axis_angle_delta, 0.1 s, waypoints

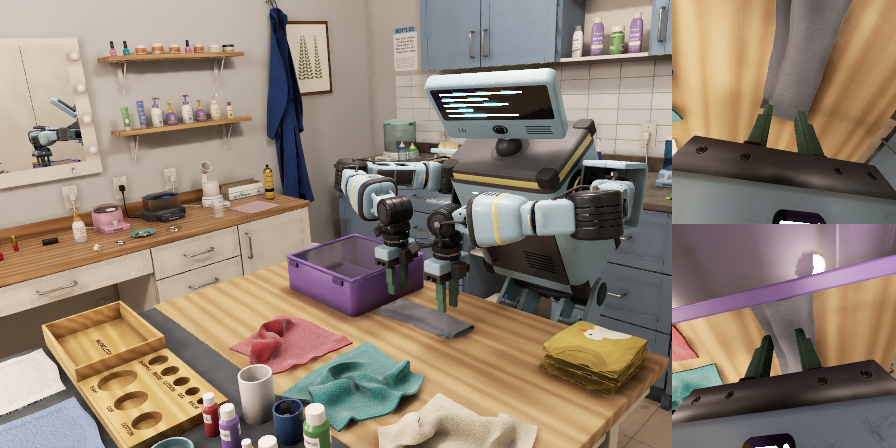R 484 -91 74, -1 -1 -100, -100 0 1, 32. L 481 70 73, 1 1 -100, -100 0 -1, 31. Base. Camera 1397 817 619, -60 -75 -27, -77 64 -7

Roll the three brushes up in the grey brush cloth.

right position: 1.4 0.1 -0.6; rotation: 0.48 0.27 0.84 0.5; gripper: 1.0
left position: 1.2 0.1 -0.5; rotation: -0.23 0.97 -0.11 0.3; gripper: 1.0
base: 0.0 0.0 0.0
